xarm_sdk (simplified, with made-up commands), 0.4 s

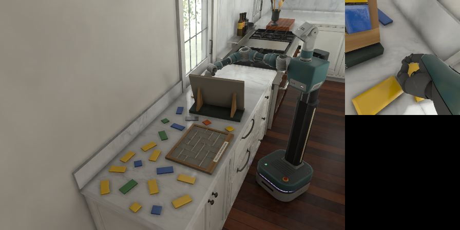R 552 -520 29, 4 26 -97, 92 -38 -6, 0, tips 33 78 94, 28 110 121, 5 41 64, -10 37 59, -22 38 55. Base. Camera 1672 1039 1110, -39 -74 -55, -86 50 -6
arm.set_servo_cartesian([551.7, -520.1, 29.3, -176.3, -14.7, 67.0])
arm.set_gripper_position(0)
arm.move_thumb(33.1, 78.0, 94.3)
arm.move_index(28.3, 110.0, 121.2)
arm.move_middle(5.5, 40.6, 63.7)
arm.move_ring(-9.8, 37.5, 59.1)
arm.move_little(-21.7, 37.5, 54.9)
base.move(0.0, 0.0, 0.0)

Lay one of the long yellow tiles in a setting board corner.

arm.set_servo_cartesian([523.6, -480.8, 19.0, -176.2, -14.8, 67.0])
arm.move_thumb(33.4, 77.9, 94.4)
arm.move_index(28.3, 110.0, 121.3)
arm.move_middle(5.5, 40.6, 63.6)
arm.move_ring(-9.8, 37.7, 59.1)
arm.move_little(-21.5, 37.6, 54.9)
base.move(0.1, -0.1, 0.0)
